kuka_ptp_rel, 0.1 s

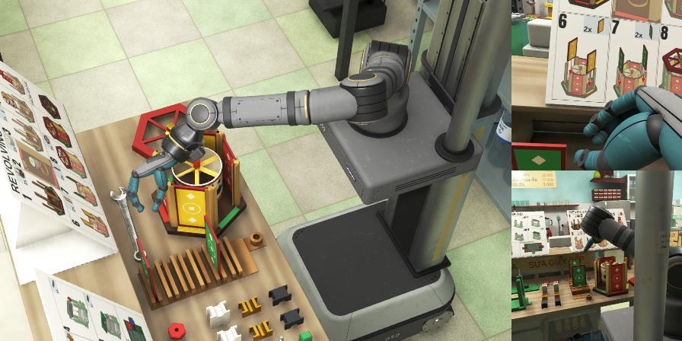R joints -56 60 -76 89 109 46 -18, 658 138 204, 27 56 -78, 93 -37 6, 15, tips 13 25 104, 18 53 105, 4 53 105. Torso joints 536. Base. Camera 826 1087 1507, -24 -57 -78, -93 37 1

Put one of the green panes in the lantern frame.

PTP_REL {A1 3.06, A2 1.29, A3 1.93, A4 -3.81, A5 1.41, A6 2.20, A7 -2.61}
GRIP(16.1)
